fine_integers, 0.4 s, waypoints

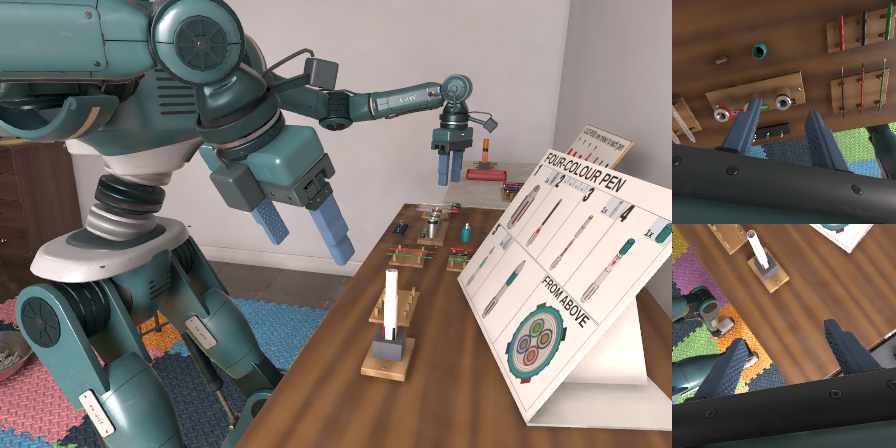R 409 -266 233, 22 46 -86, 91 -42 0, 80. L 494 470 162, -2 1 -100, -43 -90 0, 46. Base. Camera 568 -676 377, -29 92 -28, 95 30 -1
40912,-26621,23316,-23524,-14991,-6403,8043,49368,46961,16225,-30569,6957,389,4640,0,0,0

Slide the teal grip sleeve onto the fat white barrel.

40922,-26673,23298,-23518,-14985,-6403,8043,49369,46917,16254,-30560,6955,393,4640,43,2686,-16
